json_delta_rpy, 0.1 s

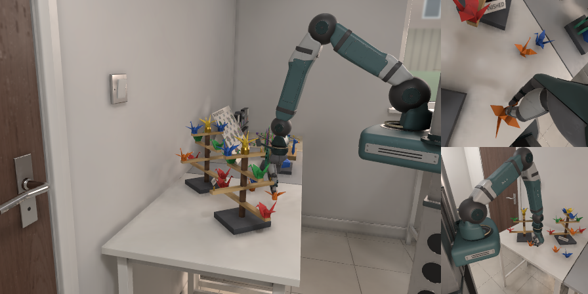R 431 147 65, -38 47 -80, 51 -62 -60, 0, tips 15 39 124, 16 57 125, 7 44 70. Base. Camera -158 1197 506, 61 -76 -23, -77 -64 3

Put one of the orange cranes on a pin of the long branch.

{"arm": {"position": {"x": -4.7, "y": -9.3, "z": 0.3}, "rotation": {"roll": 0.0, "pitch": 0.0, "yaw": -1.1}}}
